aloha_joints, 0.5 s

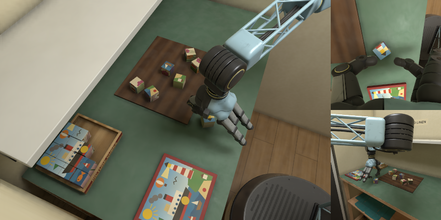R joints 49 92 76 123 -100 87 -107, 572 38 63, -2 -14 -99, -100 -4 3, 40, tips 0 -33 158, 30 122 160, 0 31 160, -30 124 158. Torso joints 615. Camera 482 459 738, 29 -45 -84, -83 -56 1
[0.856, 1.605, 1.329, 2.142, -1.748, 1.524, -1.874, 0.27, 0.000, -0.033, 0.158, 0.030, 0.122, 0.160, 0.000, 0.031, 0.160, -0.030, 0.124, 0.158, 0.615]

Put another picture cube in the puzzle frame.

[0.970, 1.706, 1.394, 2.150, -1.756, 1.487, -1.176, 0.27, 0.000, -0.033, 0.158, 0.030, 0.125, 0.156, 0.000, 0.031, 0.160, -0.030, 0.124, 0.158, 0.616]
